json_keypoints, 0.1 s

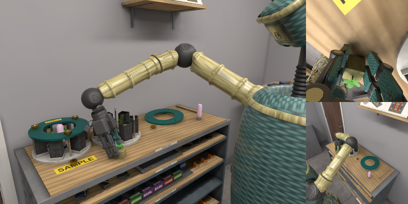R 644 137 924, -33 -13 -93, 37 -93 0, 35. Base. Camera 46 690 1362, 56 -78 -28, -81 -59 0
{"arm": {"points": [684.2, 152.7, 1035.6, 633.7, 162.4, 923.7, 654.2, 111.2, 923.7]}, "base": [0.0, 0.0, 0.000]}

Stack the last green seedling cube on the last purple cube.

{"arm": {"points": [684.0, 148.6, 1071.9, 638.9, 157.4, 958.2, 657.7, 109.6, 958.6]}}
